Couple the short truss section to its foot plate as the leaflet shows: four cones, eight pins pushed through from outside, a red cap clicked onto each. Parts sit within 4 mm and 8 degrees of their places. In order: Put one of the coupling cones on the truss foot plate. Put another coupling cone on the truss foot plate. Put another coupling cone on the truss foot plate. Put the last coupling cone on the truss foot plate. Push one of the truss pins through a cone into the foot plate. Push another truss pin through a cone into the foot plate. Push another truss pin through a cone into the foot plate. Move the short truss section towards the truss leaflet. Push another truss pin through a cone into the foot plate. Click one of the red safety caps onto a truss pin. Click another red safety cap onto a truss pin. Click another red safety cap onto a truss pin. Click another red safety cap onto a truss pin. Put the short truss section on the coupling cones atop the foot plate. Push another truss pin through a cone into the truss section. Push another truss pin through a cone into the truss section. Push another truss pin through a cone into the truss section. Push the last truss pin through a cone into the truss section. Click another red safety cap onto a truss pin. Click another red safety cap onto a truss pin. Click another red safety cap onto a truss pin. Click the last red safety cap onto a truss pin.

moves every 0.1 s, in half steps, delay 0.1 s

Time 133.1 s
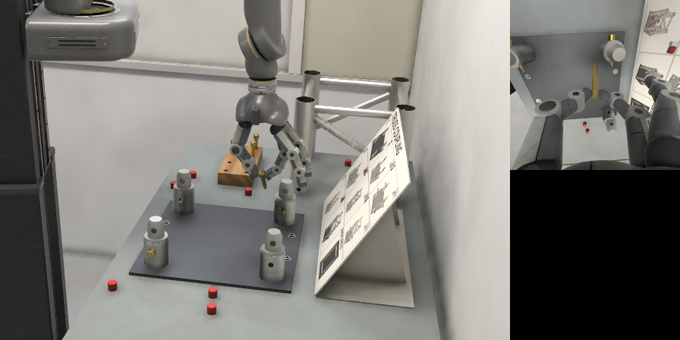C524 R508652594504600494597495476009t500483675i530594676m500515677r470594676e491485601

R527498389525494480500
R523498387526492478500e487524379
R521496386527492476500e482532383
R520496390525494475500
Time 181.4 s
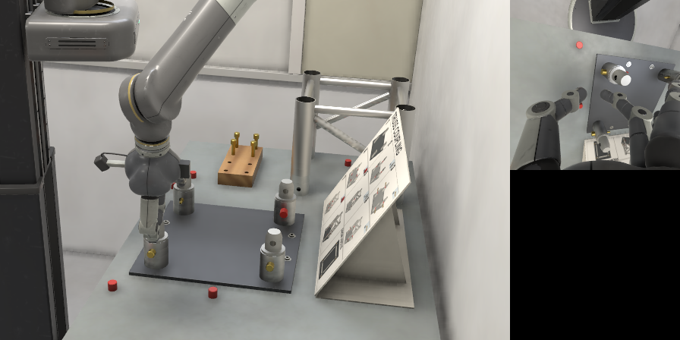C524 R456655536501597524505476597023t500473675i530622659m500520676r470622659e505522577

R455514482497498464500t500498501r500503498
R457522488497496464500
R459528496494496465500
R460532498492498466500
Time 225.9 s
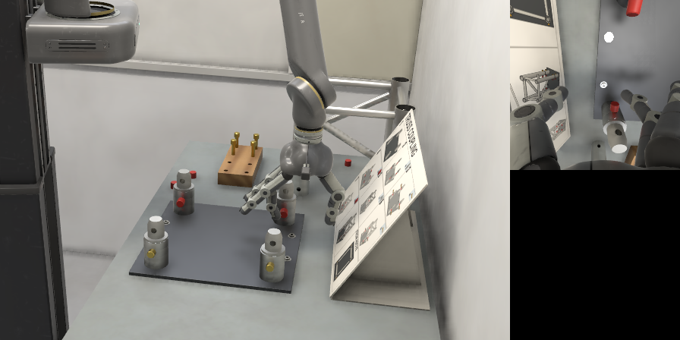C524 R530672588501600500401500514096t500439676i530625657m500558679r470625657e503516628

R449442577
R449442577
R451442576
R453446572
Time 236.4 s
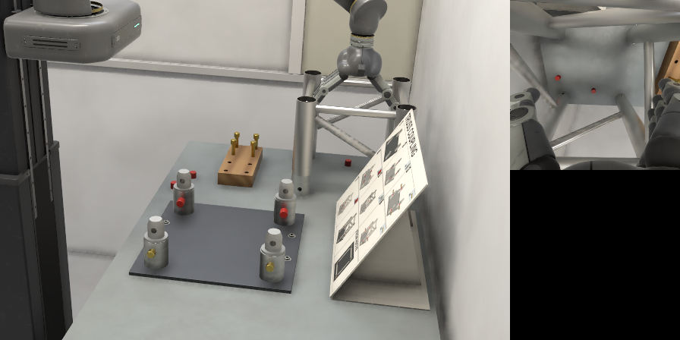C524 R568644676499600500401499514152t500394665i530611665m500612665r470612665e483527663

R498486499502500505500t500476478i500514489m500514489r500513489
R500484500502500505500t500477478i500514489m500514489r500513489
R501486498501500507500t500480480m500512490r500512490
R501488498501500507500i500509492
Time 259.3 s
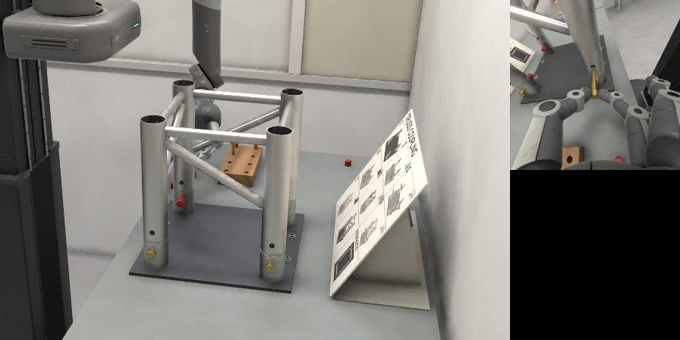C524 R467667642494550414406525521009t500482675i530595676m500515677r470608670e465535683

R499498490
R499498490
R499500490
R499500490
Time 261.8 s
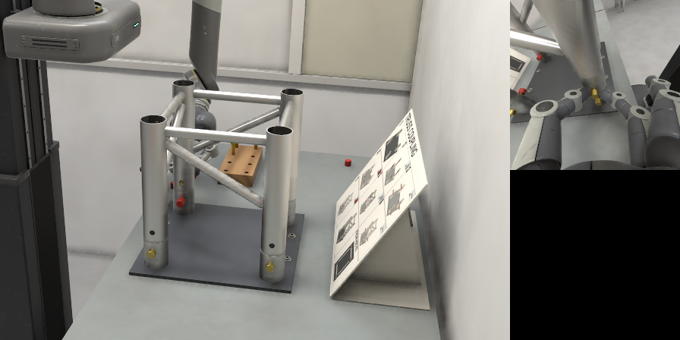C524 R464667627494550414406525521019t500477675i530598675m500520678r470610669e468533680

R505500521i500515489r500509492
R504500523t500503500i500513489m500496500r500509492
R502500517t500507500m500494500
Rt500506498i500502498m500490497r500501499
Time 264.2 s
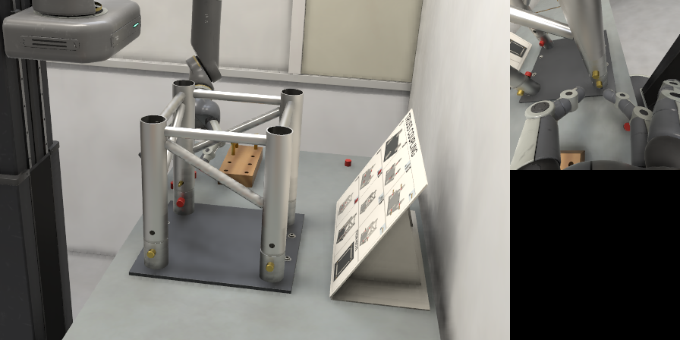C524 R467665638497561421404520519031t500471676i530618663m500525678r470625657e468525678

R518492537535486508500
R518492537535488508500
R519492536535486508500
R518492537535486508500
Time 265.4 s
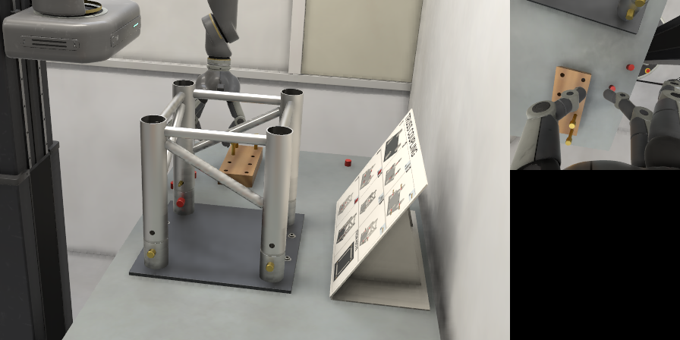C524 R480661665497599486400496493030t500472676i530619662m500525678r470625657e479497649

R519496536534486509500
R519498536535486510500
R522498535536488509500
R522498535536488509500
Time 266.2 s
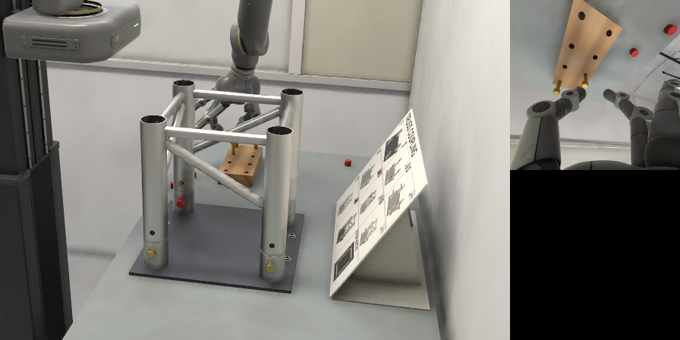C524 R488659682482592535405493469030t500472676i530619662m500525678r470625657e499515601

R513518521522494505500
R505524512
R499524502
R497516501
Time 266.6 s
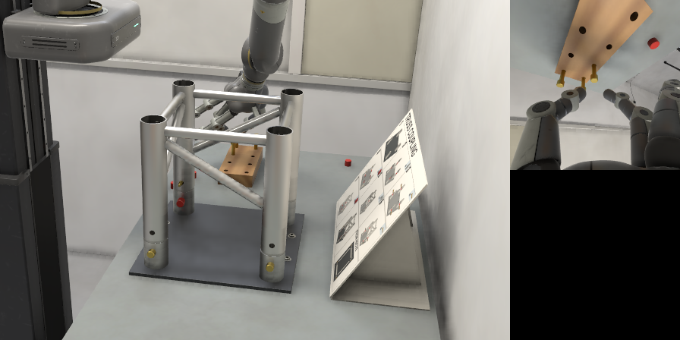C524 R491662687477585547407495464030t500472676i530619662m500525678r470625657e501533585

hold
hold
hold
hold
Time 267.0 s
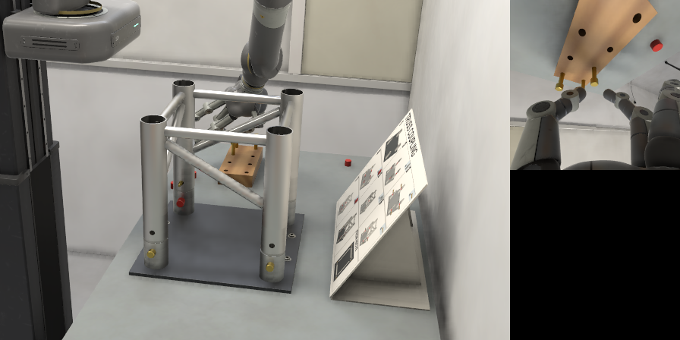C524 R491664687477585548407495464030t500472676i530619662m500525678r470625657e502535586

R499510497
R499520497
R501524498
R501524498t500504500m500496500
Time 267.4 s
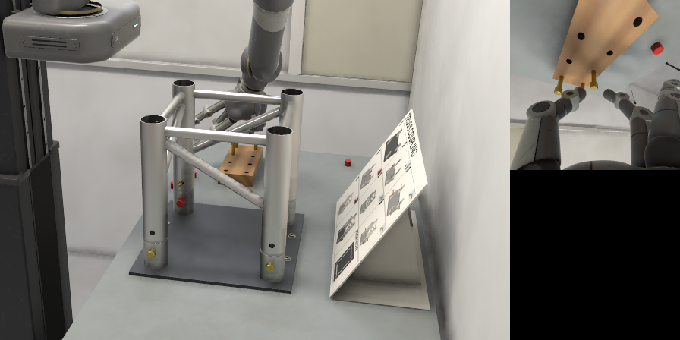C524 R491667687477585548407495464030t500472676i530619662m500525678r470625657e502537586

R500520500t500512500m500488500
R500514500t500509500m500492500
Rt500508498i500504496m500489496r500498502
Rt500501500i500506495m500499500r500500501
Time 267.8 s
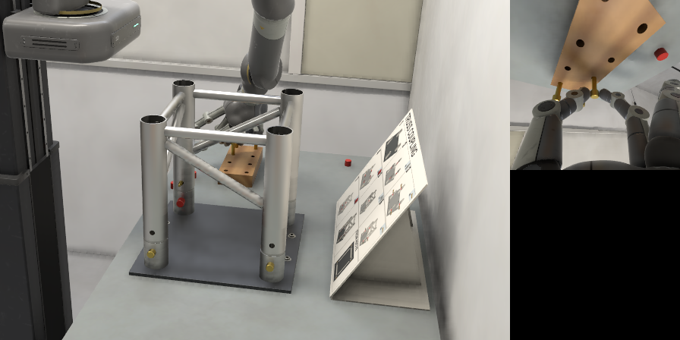C524 R491671687477585548407495464014t500480676i530619662m500517678r470625657e502540587

Rt500508497i500504496m500487495r500497503
Rt500517493i500500499m500475489r500493505
R500500500t500525488i500494505m500463480r500491507
Rt500523489i500492506m500466481r500492506
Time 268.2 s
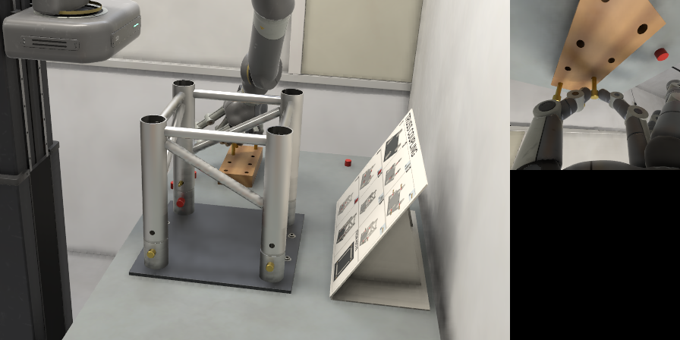C524 R491671687477585548407495464010t500482675i530620661m500515677r470617663e502540587

Rt500522490i500492506m500467483r500496503
Rt500520491i500492506m500469484r500499501
R500498500i500492505r500500499
R500488500i500492505m500470484
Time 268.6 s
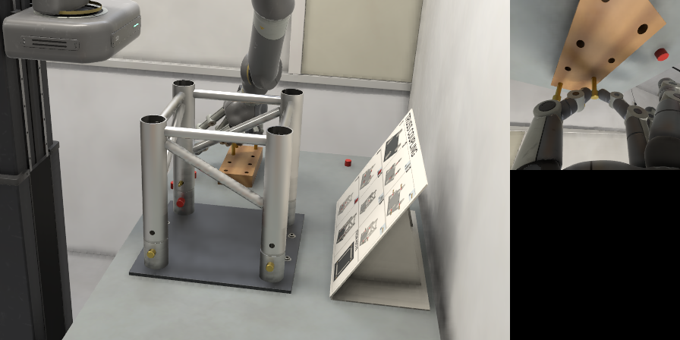C524 R491671687477585548407495464009t500482675i530611668m500515677r470608670e502540587

R500476500t500519492i500493504m500470485r500500499
R500462500i500493504
R498450499
R501448498
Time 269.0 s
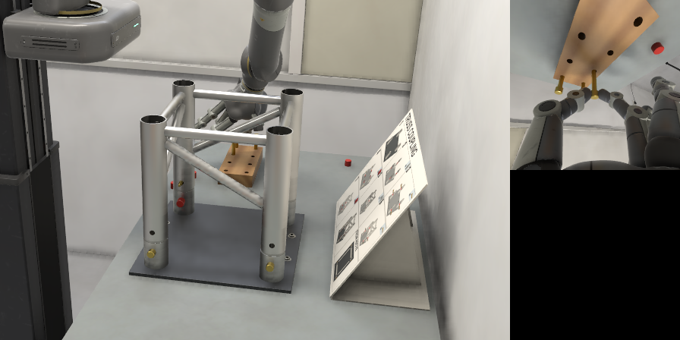C524 R491666687477585548407496464009t500482675i530603673m500515677r470603673e502536586

R503454495496500500500i500497501m500471486r500505497
R510470485485506499500
R517484477475510495500i500497501
R522494473468510492500i500497501
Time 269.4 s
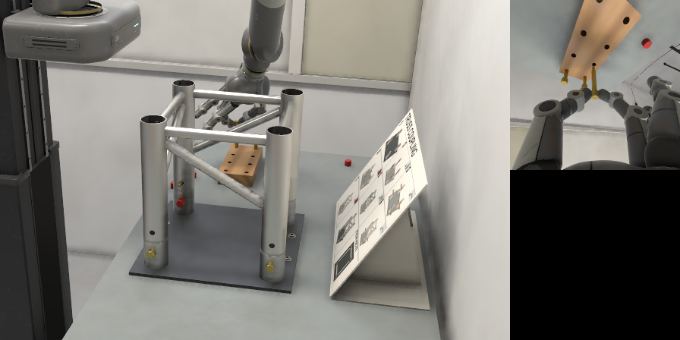C524 R492657685479588544406494466009t500482675i530598675m500515677r470605672e500525587

R525498471466512491500t500518492
R528498470465514492500
R529498468464514491500
R527498467464514491500
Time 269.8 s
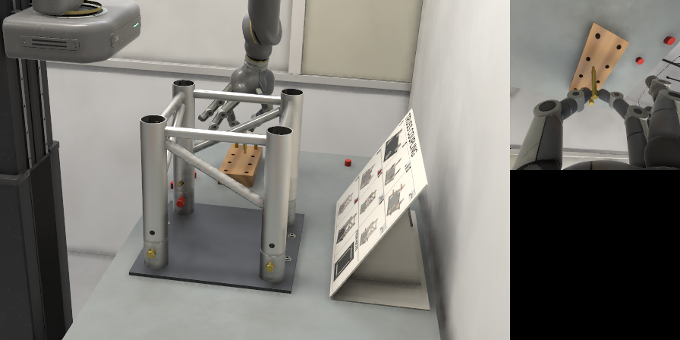C524 R499656677489597520403493478009t500482675i530595676m500515677r470607671e497509606

R526498469464512491500
R526498469464512491500
R526500469464514491500
R528500470465514490500
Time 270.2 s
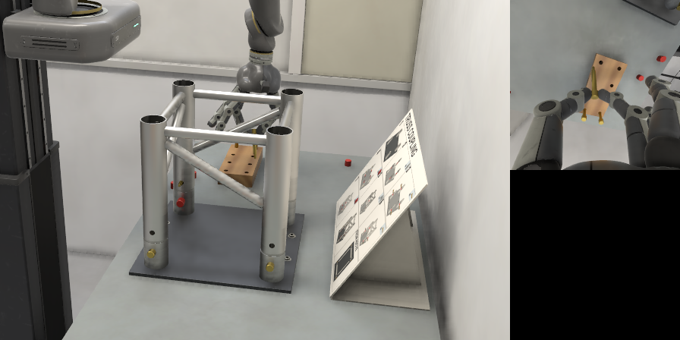C524 R505656670496600495401495490009t500482675i530595676m500515677r470607671e493503622

R526502469465512490500
R525502468462512490500
R527502467462514490500
R527502467464514491500
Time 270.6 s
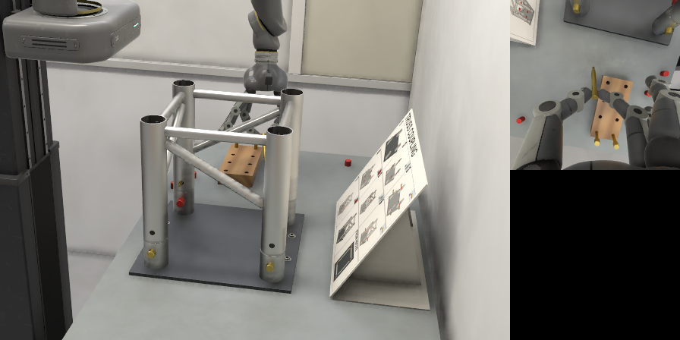C524 R511656662501595469400501500009t500482675i530595676m500515677r470607671e490505636

R526504466464514491500
R527504467464512491500
R526504469464512491500
R527504467464514491500
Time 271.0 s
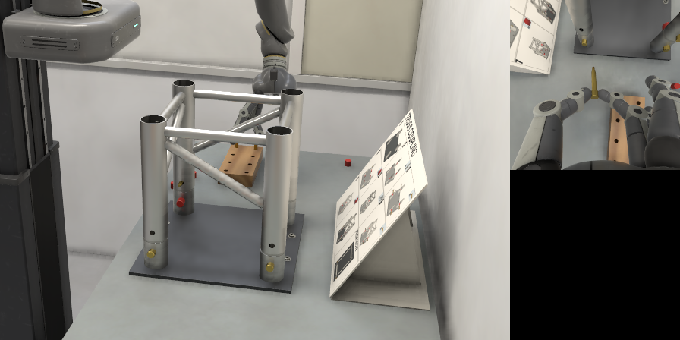C524 R517656655502584445401509510009t500482675i530595676m500515677r470607671e488512648

R526506466464514491500
R526506466464512491500
R527506467464512491500
R525510468468512492500
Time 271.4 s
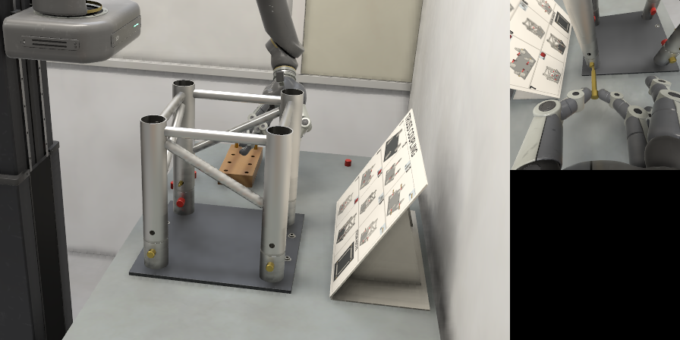C524 R523657647500566425403518517009t500482675i530595676m500515677r470607671e486526659

R519520469474508493500
R510532469482504495500
R503542474490502497500
R498540474
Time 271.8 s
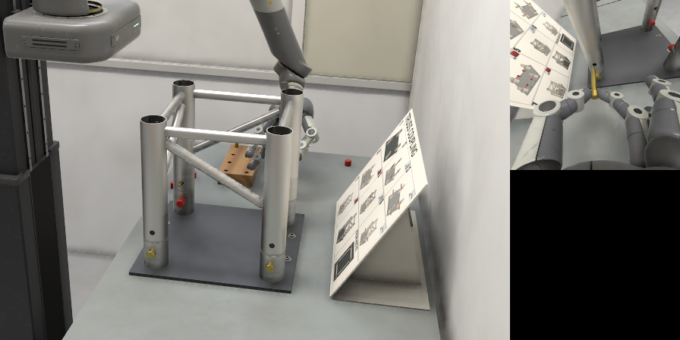C524 R526661641497553415405525519009t500482675i530595676m500515677r470607671e484542664

R497532473
R496516477
R495504484
R499500493
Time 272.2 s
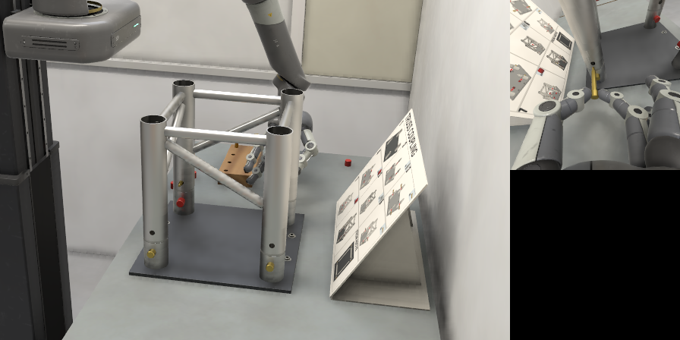C524 R526667635497552414405526519009t500482675i530595676m500515677r470607671e485548663

R499500497
hold
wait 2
R501498498500502500500
R503496495497506501500
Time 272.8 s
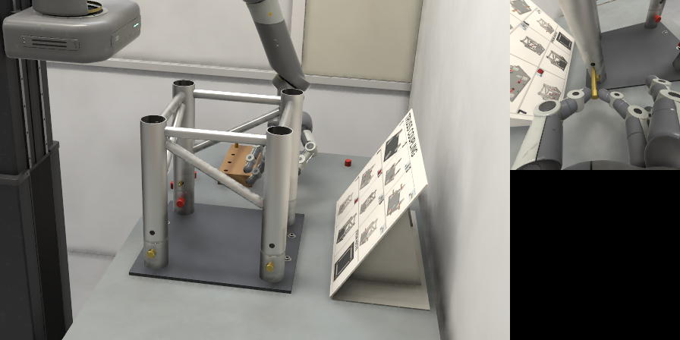C524 R526667634497552415405526519009t500482675i530595676m500515677r470607671e486547662

R502496492
R500498491497502501500
R499498490
R499498490
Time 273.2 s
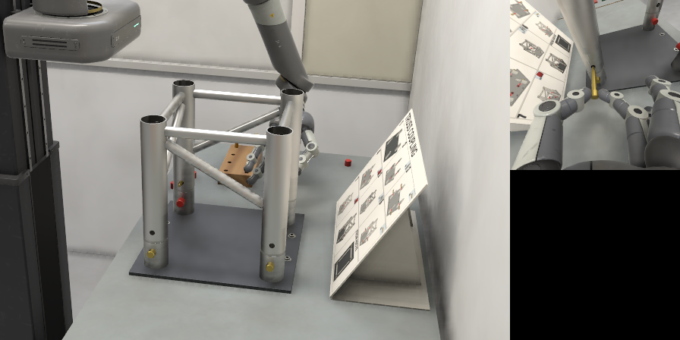C524 R526667633495551414406526521009t500482675i530595676m500515677r470607671e486548662

R499498490
R499500490
R499500490
R499500490
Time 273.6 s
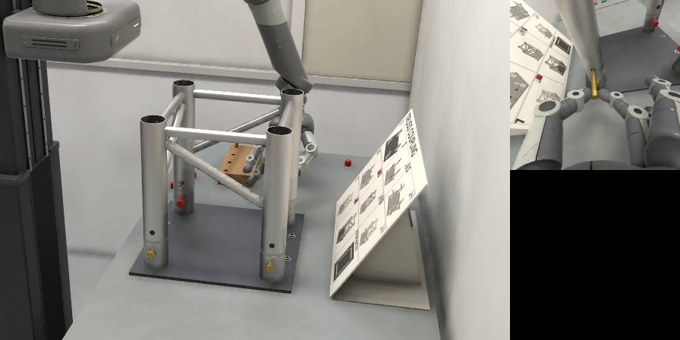C524 R526667631494550414406526521009t500482675i530595676m500515677r470607671e487548661

R499500490
R499500490
R499498490
R499498490
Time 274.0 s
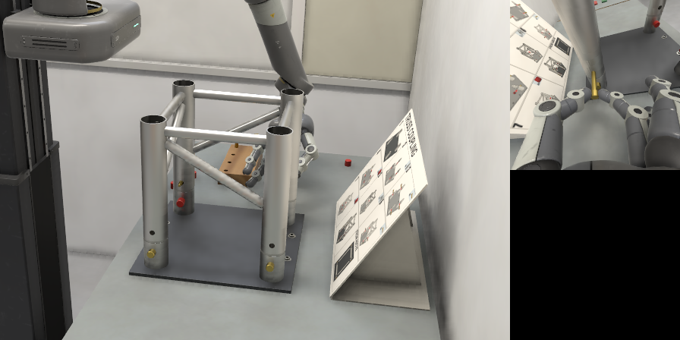C524 R525667629495550414406526521009t500482675i530595676m500515677r470607671e487547660

R499500493
hold
hold
hold
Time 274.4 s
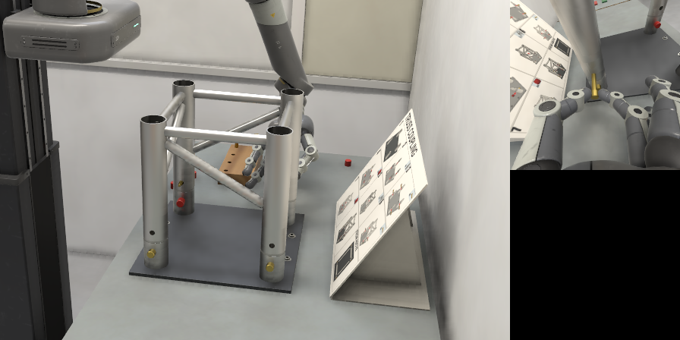C524 R525667627495550414406526521009t500482675i530595676m500515677r470607671e487546660

R496498486
R496498475
R497500469
R496500470t500514494m500478490
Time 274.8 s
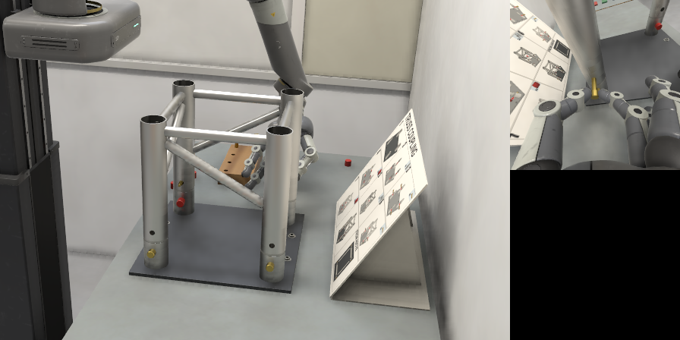C524 R525667624495550414406526521009t500482675i530595676m500515677r470607671e488545659

R494500474t500505498m500492497
R495500479t500499500m500501500
R498498487t500498500m500502500
Rt500497500m500502500
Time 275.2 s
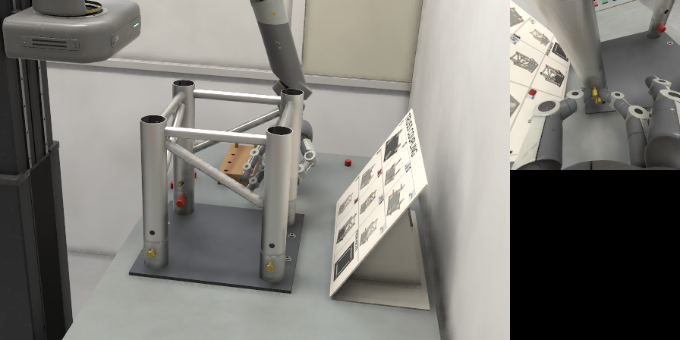C524 R524667618495550414406526521013t500481675i530595676m500517678r470607671e489543657

R500500500t500496500m500503500
R499500502t500494500i500514493m500506500r500508494
R501500507t500496500i500520489m500505500r500507495
R503500515i500520488r500513490
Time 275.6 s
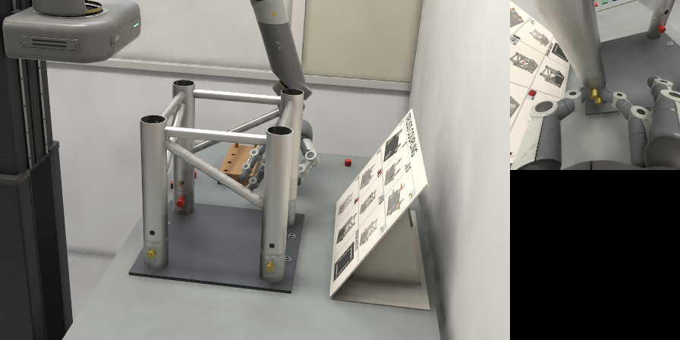C524 R524667618495550414406526521022t500476675i530602673m500521678r470609669e490543656

R502500522i500515489r500510492
R502500522t500503501i500512490m500496500r500512490
R503500515t500510501m500494500
R502500508m500495500
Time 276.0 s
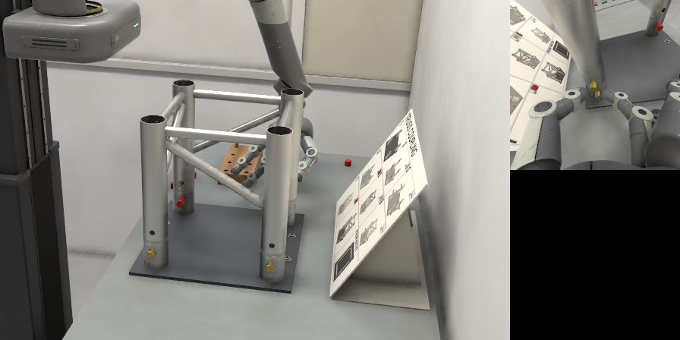C524 R525667623495550414406526521022t500476676i530622659m500521678r470619662e489544658

Rt500506500m500495500
Rt500503500m500495500
R499500497t500504499i500499501m500496499
R498500495t500508497i500494505m500490496r500499501
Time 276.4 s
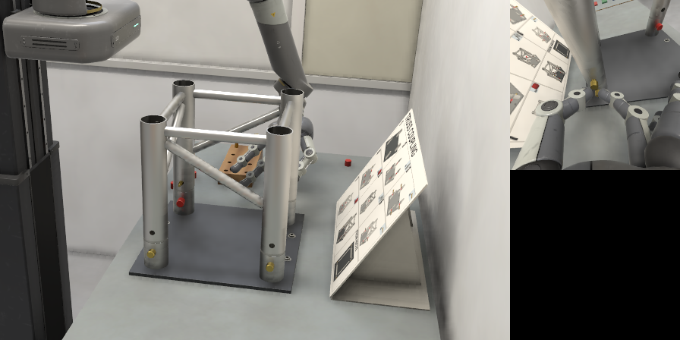C524 R525667623495550414406526521008t500484676i530625657m500515678r470623659e488545658

R499500490t500501500i500500501m500499500r500503497
R498500487t500498500r500503497
R498500487t500497501i500503497m500503502
R499500490r500503497
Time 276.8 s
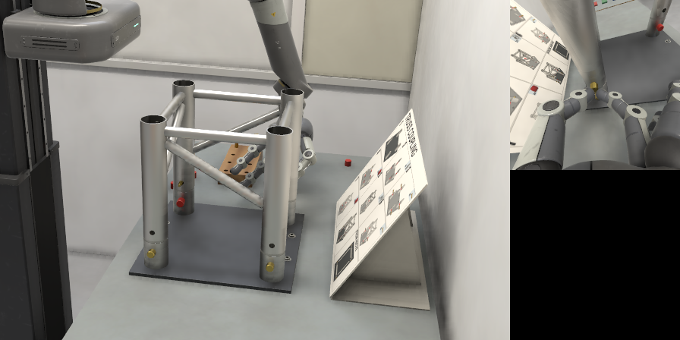C524 R524667621494550414406526521003t500486675i530623658m500512678r470622659e489544658

hold
R499498497
hold
R499500497t500499501
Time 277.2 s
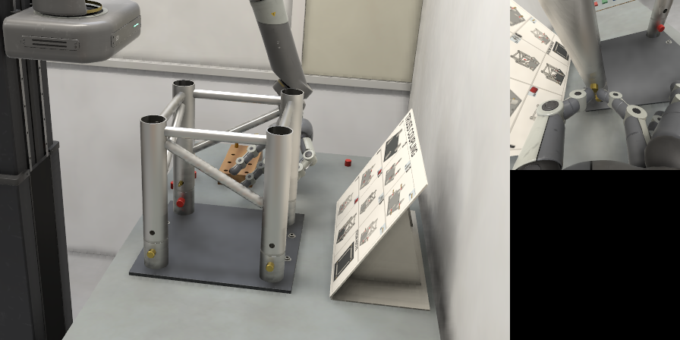C524 R524667621495550414406526521004t500486676i530624657m500513678r470622659e489544657

R500500500t500494501m500504500
R501498510t500484500m500513500
R501496523503500499500t500482500m500512500
R494492540511502497500t500490500
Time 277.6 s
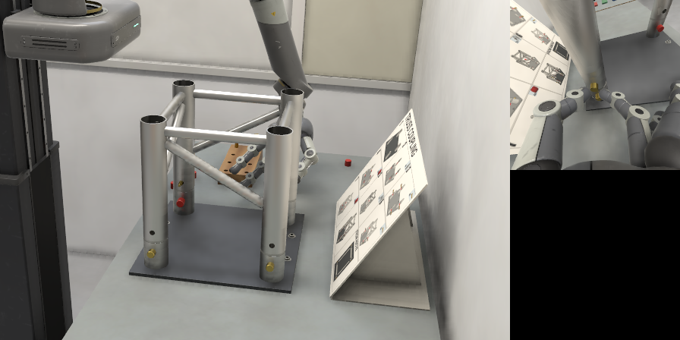C524 R524666621494550414406526521014t500480676i530624657m500517678r470622659e489544658

R488488551521504495500t500498500
R482486554528506495500
R475488554533508493500e509426466
R472490555536508492500
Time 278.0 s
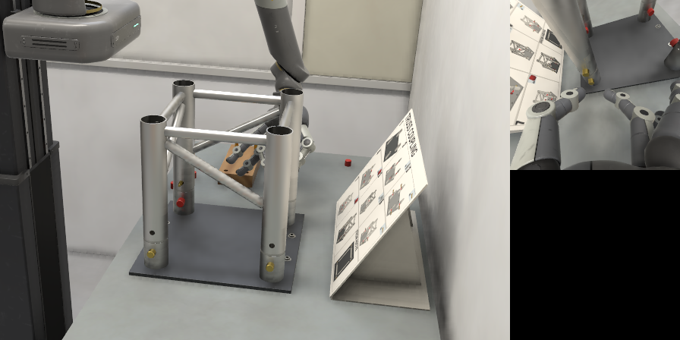C524 R521664633494564424407525528031t500471676i530624657m500526678r470622659e489535657

R473490554536508492500
R473492554536508492500
R470494554536508492500
R469496556537506491500
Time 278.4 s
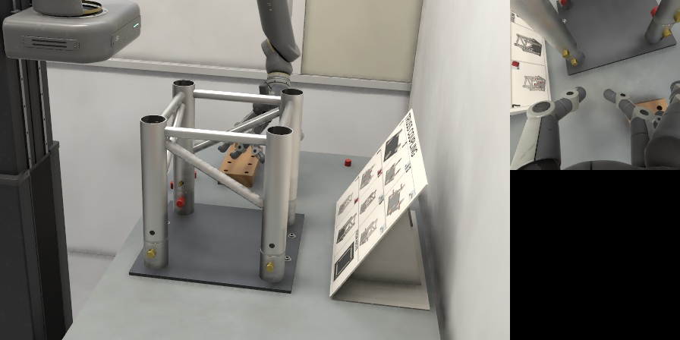C524 R515663646495583444411522540031t500472676i530624657m500526678r470622659e490520649

R471496557537506491500
R471498557537508491500
R472498560535508490500
R471498562535506490500
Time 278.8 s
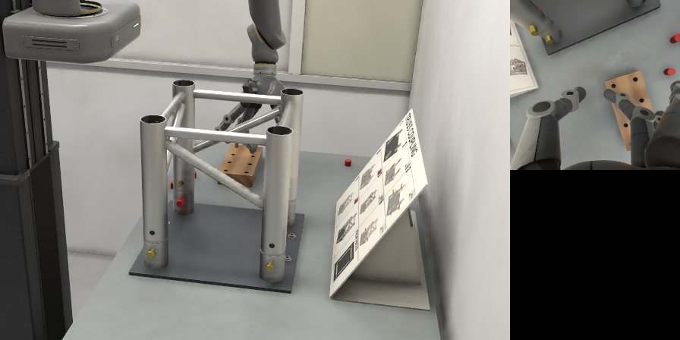C524 R509663658499594465414517549031t500472676i530624657m500526678r470622659e489509643

R471498566537506491500
R471496569537506491500
R472496567534506492500
R476496553526504494500
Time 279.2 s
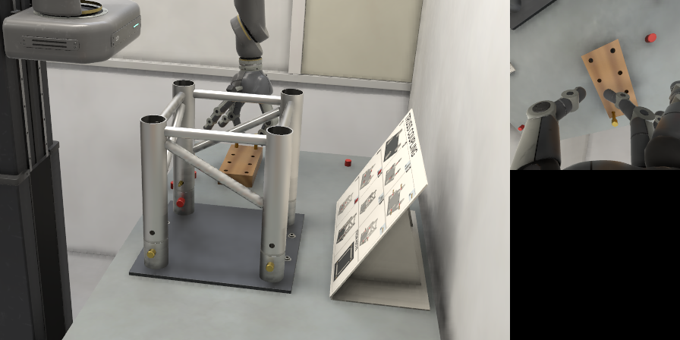C524 R502662675507600494419509557031t500472676i530624657m500526678r470622659e485502644

R484496537518502496500
R491498529515500497500
R492498527514500496500
R489496528512502495500
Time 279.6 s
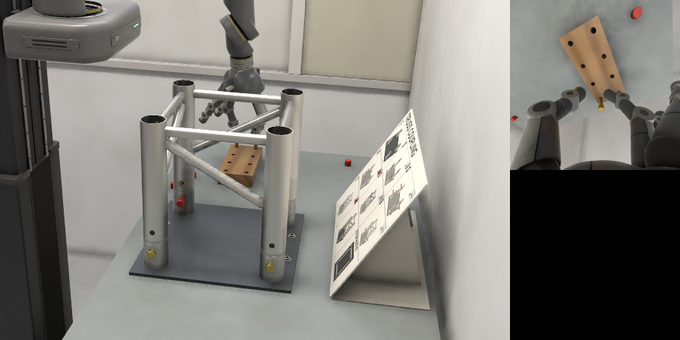C524 R499662684510599508420503560031t500472676i530624657m500526678r470622659e479499651

R486496529513502498500
R486494533514502496500
R489494533515502494500
R487492536516500493500
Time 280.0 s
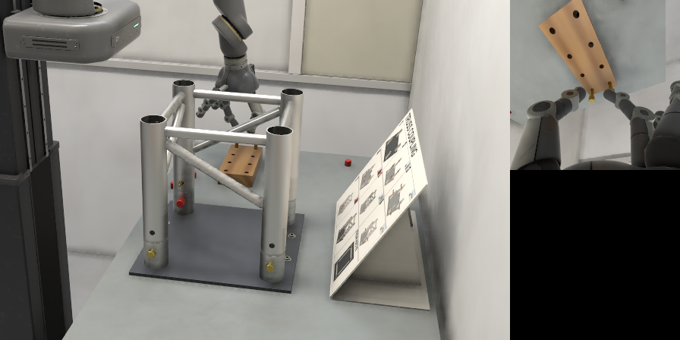C524 R496660691512598518421499561031t500472676i530624657m500526678r470622659e464498668

R487494536516502493500
R488502534514502492500
R486514533514502492500
R489522524511500492500
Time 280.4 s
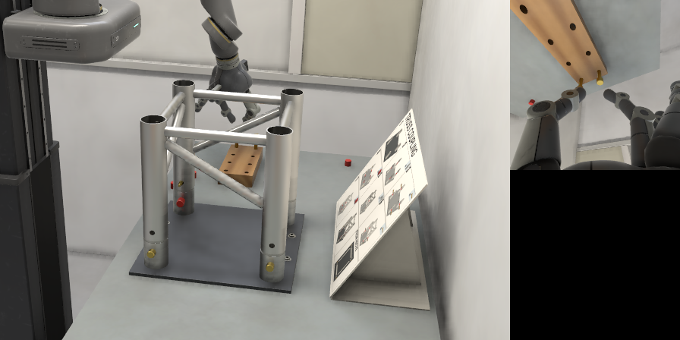C524 R493660699518594528422496562031t500472676i530624657m500526678r470622659e451500679

R495524509
R498516499
hold
R498502499
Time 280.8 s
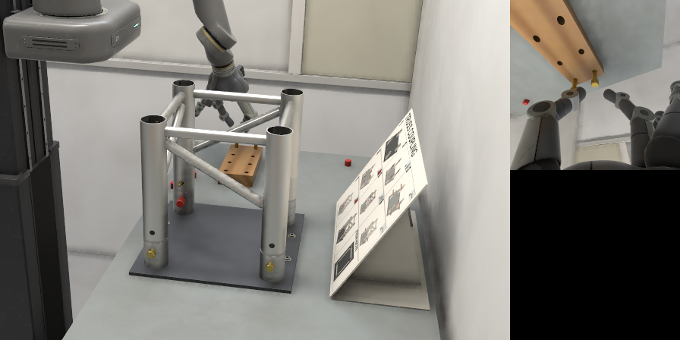C524 R492664702520593532422496562031t500472676i530624657m500526678r470622659e447506684

hold
hold
hold
hold
R500510500
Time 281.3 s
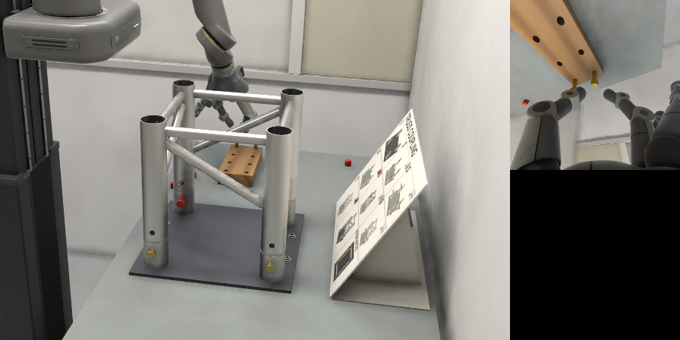C524 R492664701520593532422496562031t500472676i530624657m500526678r470622659e447506685

R498520499499500502500
R498524499
R500522500t500505500m500496500r500502498
R501518498t500513500m500488500
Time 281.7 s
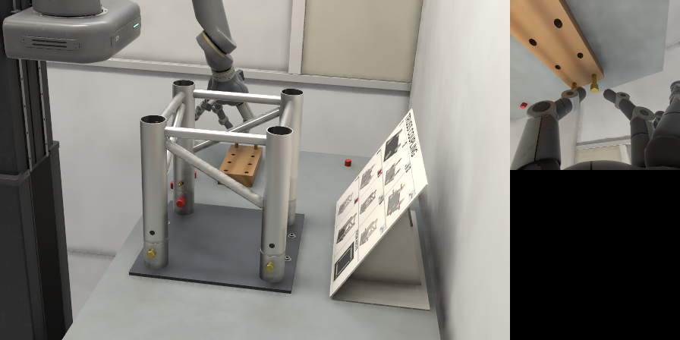C524 R492668702519593531422496562031t500472676i530624657m500526678r470622659e448510686

R501512498t500507498i500499502m500490497r500501499
R500506500t500503500i500500501m500498500r500503497
Rt500502499m500498499
R500500500t500513495i500497503m500482493r500501499
